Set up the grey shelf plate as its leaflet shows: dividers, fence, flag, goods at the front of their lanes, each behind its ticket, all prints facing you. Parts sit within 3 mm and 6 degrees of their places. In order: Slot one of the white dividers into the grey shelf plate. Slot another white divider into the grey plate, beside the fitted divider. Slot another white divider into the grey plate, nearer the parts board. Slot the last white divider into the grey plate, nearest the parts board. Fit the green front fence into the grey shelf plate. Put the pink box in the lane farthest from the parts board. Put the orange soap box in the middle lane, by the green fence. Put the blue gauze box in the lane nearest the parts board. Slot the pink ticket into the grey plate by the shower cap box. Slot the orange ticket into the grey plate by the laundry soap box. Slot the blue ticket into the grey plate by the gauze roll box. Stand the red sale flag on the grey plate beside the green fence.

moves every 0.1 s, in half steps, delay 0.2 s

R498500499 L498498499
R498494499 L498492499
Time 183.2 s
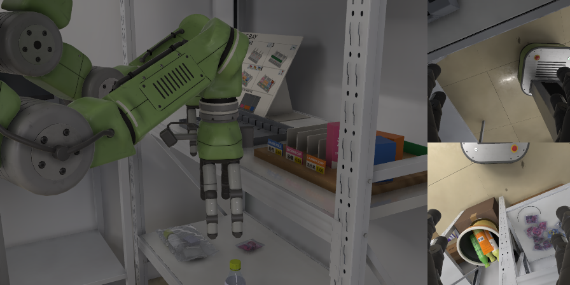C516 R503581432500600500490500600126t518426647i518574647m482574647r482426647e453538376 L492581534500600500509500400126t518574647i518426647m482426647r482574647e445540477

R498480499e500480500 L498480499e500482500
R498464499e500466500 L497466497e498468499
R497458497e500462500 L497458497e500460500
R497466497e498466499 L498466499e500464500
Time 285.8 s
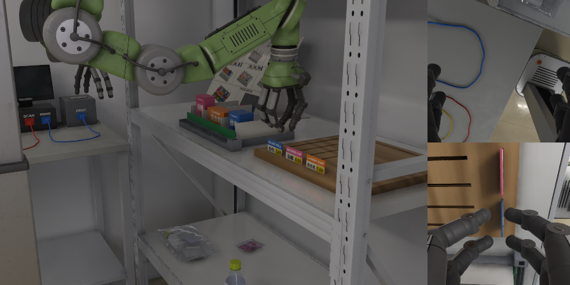C516 R542569523503600509412507452011t518485645i518512645m482513645r482488645e472533493 L397572663501600500572500431126t518574647i518426647m482426647r482574647e400526588

R507524481495500495500t500501500i500499500m500499500r500501500
R503516492t500504499i500493498m500493498r500507498
Rt500500501i500502501m500501501r500498501
hold
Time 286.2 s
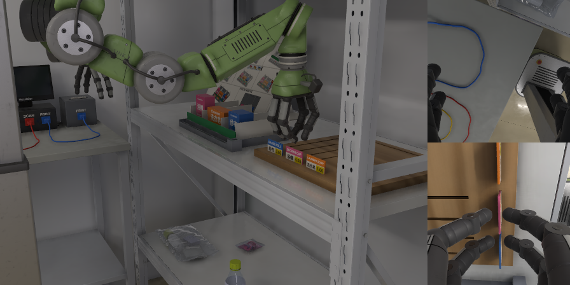C516 R545573515506600504413507452011t518485646i518513646m482514646r482487646e472536493 L397572663501600500572500431126t518574647i518426647m482426647r482574647e400526588

hold
R498514500
R498528500500502502500
R498530500i500501500
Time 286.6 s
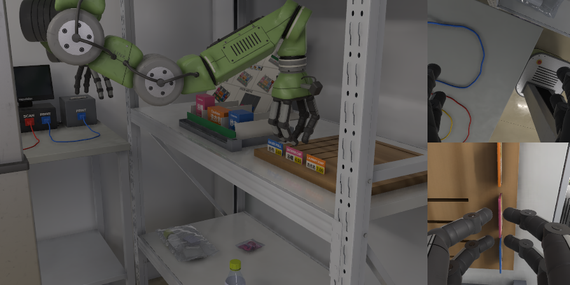C516 R546573515507600504413507452012t518486647i518514647m482514646r482486647e472537493 L397572663501600500572500431126t518574647i518426647m482426647r482574647e400526588

R500526500t500503500i500497500m500497500r500503500
R500518498t500505500i500495500m500495500r500505500
R498508498t500505500i500495500m500495500r500505500
Rt500505500i500494500m500495500r500506500
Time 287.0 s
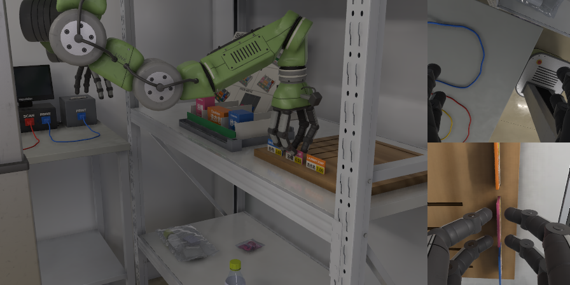C516 R546580515505600503412506452010t518487647i518513647m482513647r482486647e471540492 L397572663501600500572500431126t518574647i518426647m482426647r482574647e400526588

Rt500505500i500494500m500495500r500506500
Rt500505500i500495500m500495500r500506500
Rt500503498i500495497m500495497r500504497
Rt500506496i500490494m500491495r500509495
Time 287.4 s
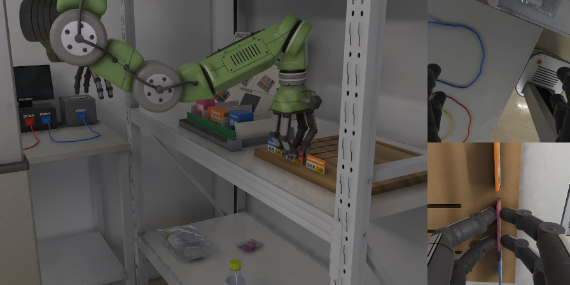C516 R546581515506600503412507453001t518492647i518508647m482509647r482491647e471540492 L397572663501600500572500431126t518574647i518426647m482426647r482574647e400526588

Rt500509495i500485492m500487493r500513493
R498494498i500487494
R498480498r500512494
R498462498500498498500t500508496
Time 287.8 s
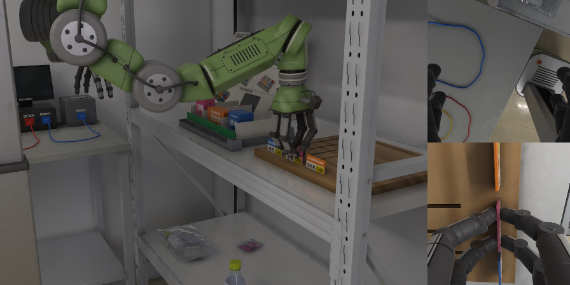C516 R546581515506600503412507453000t518493646i518507646m482507646r482493646e471540492 L397572663501600500572500431126t518574647i518426647m482426647r482574647e400526588

R498444500
R494438503
R480452515
R465472532502502498500
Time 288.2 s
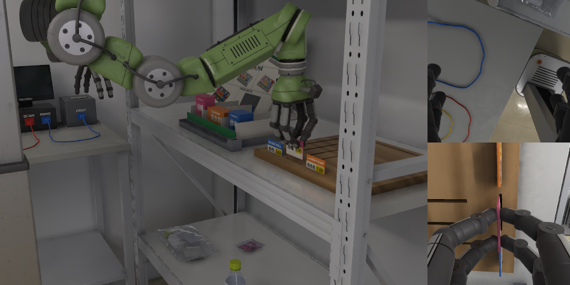C516 R546573515507600504413508452000t518493646i518507646m482507646r482493646e472537493 L397572663501600500572500431126t518574647i518426647m482426647r482574647e400526588

R449490549503502496500
R435500564503500496500
R428506571503500496500
R426506570503500494500
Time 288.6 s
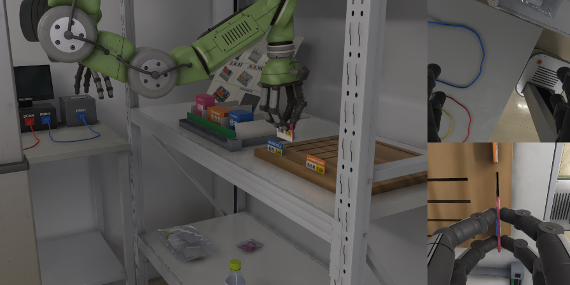C516 R539566522508600504412509453000t518493646i518507646m482507646r482493646e467534493 L397572663501600500572500431126t518574647i518426647m482426647r482574647e400526588

R426508570505500495500
R428508571505500497500
R429506573505500497500
R431506575505500497500
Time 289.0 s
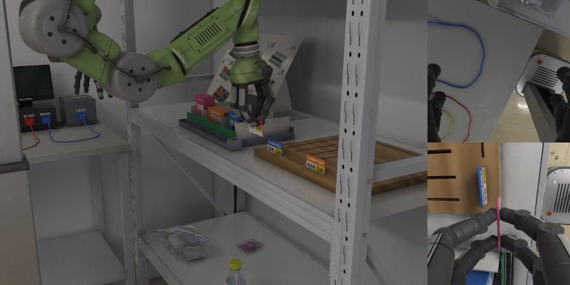C516 R523568538513599506413514453000t518493646i518507646m482507646r482493646e457536493 L397572663501600500572500431126t518574647i518426647m482426647r482574647e400526588

R433508577505500497500
R436508580505500497500
R440506583505500497500
R444506583505500497500
